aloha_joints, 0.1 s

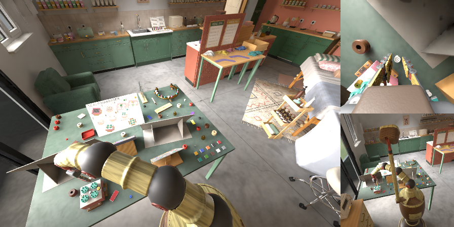R joints -47 50 24 57 0 49 -4, 536 550 40, 1 0 -100, 79 -62 1, 32. Torso joints 277. Base. Camera 52 167 949, 64 -29 -72, -41 -91 1
[-0.828, 0.864, 0.412, 0.997, -0.007, 0.859, -0.076, 0.24, 0.277, 0.000, 0.000, 0.000]

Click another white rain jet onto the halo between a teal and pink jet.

[-0.828, 0.874, 0.420, 0.996, -0.007, 0.837, -0.075, 0.24, 0.277, 0.000, 0.000, 0.000]
